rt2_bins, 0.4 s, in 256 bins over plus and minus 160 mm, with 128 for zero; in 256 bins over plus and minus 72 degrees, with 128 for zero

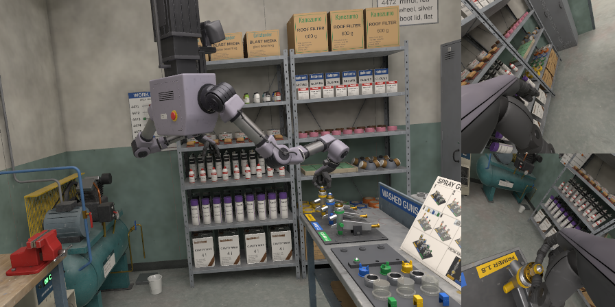R 526 -347 140, -1 -3 -100, 15 99 -4, 7, tips 16 30 108, 22 61 109, 5 43 70, -11 40 62, -27 38 56. L 400 362 283, 0 0 -100, -100 0 0, 96, tips 15 12 123, 26 -105 124, 5 -106 125, -16 -106 122, -40 -102 103. Base. Camera -949 -1427 583, 64 76 -13, 76 -65 -8

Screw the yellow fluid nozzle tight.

0 128 126 128 128 128 50 255 128 132 127 128 125 126 128 128 125 128 128 126 128 128 126 128 128 128 128 128 128 0 128 128 128 128 128 128 128 128 128 128 128 128 128 128 128 128 128 128
